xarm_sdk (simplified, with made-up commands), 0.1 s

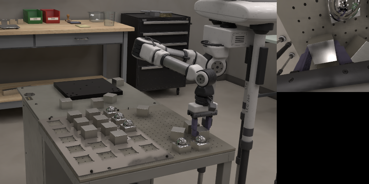R 499 291 26, 1 1 -100, 100 -1 1, 51. Base. Camera 1393 1458 619, -44 -85 -29, -89 45 4
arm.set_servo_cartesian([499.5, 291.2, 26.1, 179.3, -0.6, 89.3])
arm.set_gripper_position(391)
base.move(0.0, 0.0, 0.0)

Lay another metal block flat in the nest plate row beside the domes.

arm.set_servo_cartesian([499.5, 291.1, 36.1, 179.2, -0.7, 89.3])
arm.set_gripper_position(321)
